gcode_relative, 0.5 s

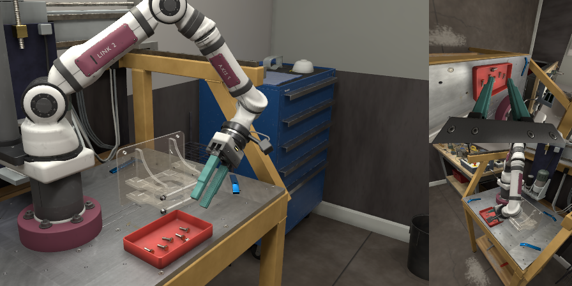R 163 -257 92, -73 2 -69, -69 3 73, 30. Camera -449 -737 483, 76 56 -33, 59 -81 1

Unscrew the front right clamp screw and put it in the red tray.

G91 G1 X6.0 Y-0.5 Z16.8
